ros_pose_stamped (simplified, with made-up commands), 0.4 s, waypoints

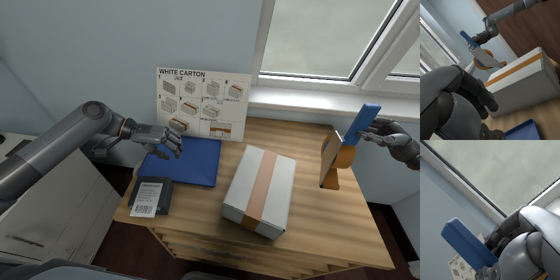R 543 -346 286, 4 100 1, 99 -4 11, 17, tips 17 28 124, 25 63 124, 6 60 124, -13 55 120. L 450 192 174, 5 -42 -90, -13 89 -43, 25, tips 17 -26 124, 25 -68 125, 6 -68 124, -14 -68 121. Base. Camera 129 12 630, 66 11 -74, 16 -99 0
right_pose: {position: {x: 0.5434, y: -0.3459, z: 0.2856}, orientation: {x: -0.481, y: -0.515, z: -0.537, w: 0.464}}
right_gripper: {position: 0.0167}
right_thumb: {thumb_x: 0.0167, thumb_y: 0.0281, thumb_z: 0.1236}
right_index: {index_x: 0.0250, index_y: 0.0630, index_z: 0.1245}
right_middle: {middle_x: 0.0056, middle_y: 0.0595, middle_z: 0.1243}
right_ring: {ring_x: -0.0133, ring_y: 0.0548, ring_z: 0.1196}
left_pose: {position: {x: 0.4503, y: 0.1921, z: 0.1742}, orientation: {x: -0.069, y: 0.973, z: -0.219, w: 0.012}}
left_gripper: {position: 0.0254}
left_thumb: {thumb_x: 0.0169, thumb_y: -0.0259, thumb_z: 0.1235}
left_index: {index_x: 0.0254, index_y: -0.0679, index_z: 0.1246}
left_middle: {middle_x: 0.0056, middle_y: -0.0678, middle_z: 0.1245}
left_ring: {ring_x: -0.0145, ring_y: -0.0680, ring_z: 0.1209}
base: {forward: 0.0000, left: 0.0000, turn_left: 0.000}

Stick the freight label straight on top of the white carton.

right_pose: {position: {x: 0.6292, y: -0.3770, z: 0.2640}, orientation: {x: -0.487, y: -0.541, z: -0.474, w: 0.496}}
right_gripper: {position: 0.0010}
right_thumb: {thumb_x: 0.0239, thumb_y: 0.0630, thumb_z: 0.1095}
right_index: {index_x: 0.0239, index_y: 0.0429, index_z: 0.1165}
right_middle: {middle_x: 0.0056, middle_y: 0.0538, middle_z: 0.1221}
right_ring: {ring_x: -0.0136, ring_y: 0.0500, ring_z: 0.1174}
left_pose: {position: {x: 0.4500, y: 0.1924, z: 0.1741}, orientation: {x: -0.069, y: 0.973, z: -0.219, w: 0.012}}
left_gripper: {position: 0.0256}
left_thumb: {thumb_x: 0.0170, thumb_y: -0.0257, thumb_z: 0.1235}
left_index: {index_x: 0.0254, index_y: -0.0685, index_z: 0.1248}
left_ring: {ring_x: -0.0145, ring_y: -0.0679, ring_z: 0.1210}
